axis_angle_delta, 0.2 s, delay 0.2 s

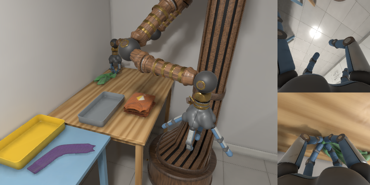R 750 -259 830, 0 0 -100, 46 89 0, 13, tips 0 -17 176, 15 0 174, 0 16 174, -14 0 174. L -72 697 994, 0 0 -100, -27 -96 0, 54, tips 0 37 179, 146 0 157, 0 -37 178, -142 0 161. Base. Camera -57 1404 1580, 28 -84 -47, -94 -33 2

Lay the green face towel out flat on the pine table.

right position: -0.4 0.4 3.1; rotation: 0.49 -0.87 0.05 0.5; gripper: 0.0; thumb: 0.0 0.6 -0.3; index: -0.8 0.0 -0.5; middle: 0.0 -0.8 -0.4; ring: 0.8 0.0 -0.4
left position: 0.0 0.0 0.0; gripper: 5.5; thumb: 0.0 0.0 0.0; index: 0.0 0.0 0.0; middle: 0.0 0.0 0.0; ring: -0.4 0.0 -0.4
base: 0.0 0.0 0.0
